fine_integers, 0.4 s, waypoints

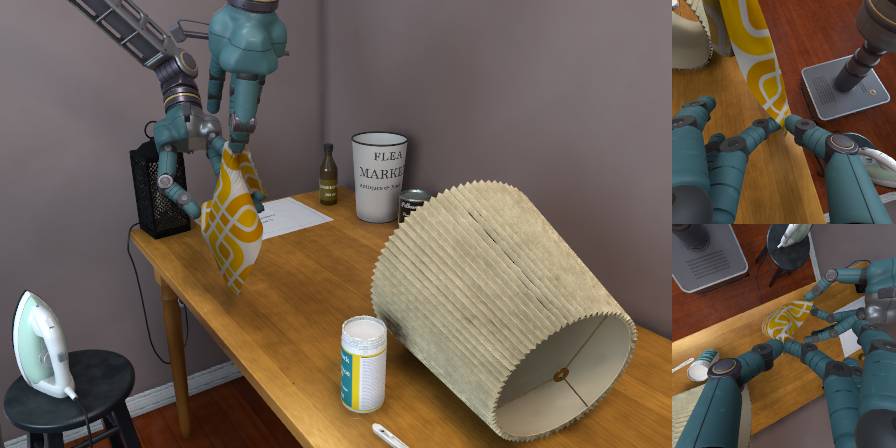R 635 174 418, -3 30 -95, 35 90 27, 0, tips 0 -15 231, 37 125 232, 0 12 233, -37 125 232. L 617 346 231, -15 -65 -74, -96 28 -5, 0, tips 0 16 233, 37 -125 232, 0 -10 236, -37 -125 232. Camera 218 -771 662, 52 77 -38, 83 -56 0
63545,17435,41789,-5340,-29728,-4471,0,0,-1494,23077,3685,12455,23211,0,1154,23297,-3685,12462,23202,61681,34602,23078,14893,-20212,6268,0,0,1558,23265,3685,-12455,23196,0,-1033,23597,-3685,-12487,23218

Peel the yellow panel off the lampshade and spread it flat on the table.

63432,18568,39184,-9911,-29274,-4689,0,0,784,21981,3685,12483,23189,0,-2346,21397,-3685,12482,23185,61876,39597,24833,16625,-21144,5816,0,0,-1274,21807,3685,-12502,23157,0,3246,21126,-3685,-12447,23236
